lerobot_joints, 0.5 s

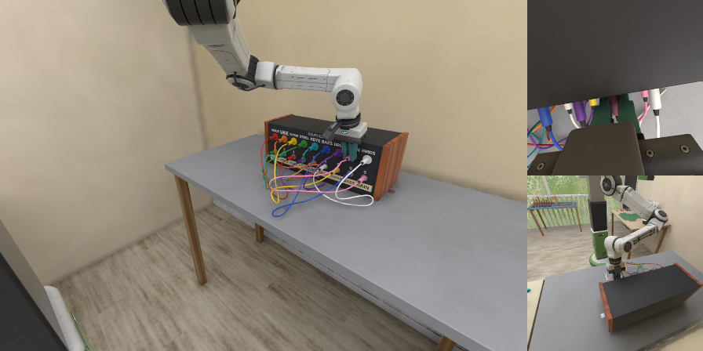R joints -41 67 102 109 -47 -80 -70, 763 -130 982, 33 -2 -94, -7 -100 0, 12. Torso joints 599. Base. Camera 18 -404 1289, 67 59 -45, 65 -76 -3
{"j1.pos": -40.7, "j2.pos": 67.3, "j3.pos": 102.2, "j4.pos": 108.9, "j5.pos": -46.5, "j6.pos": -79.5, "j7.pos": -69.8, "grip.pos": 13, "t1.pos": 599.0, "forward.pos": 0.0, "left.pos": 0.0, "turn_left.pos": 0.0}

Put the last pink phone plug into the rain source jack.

{"j1.pos": -40.8, "j2.pos": 67.4, "j3.pos": 102.2, "j4.pos": 109.3, "j5.pos": -46.1, "j6.pos": -79.6, "j7.pos": -70.0, "grip.pos": 54, "t1.pos": 599.2, "forward.pos": -0.2, "left.pos": 0.1, "turn_left.pos": 0.0}
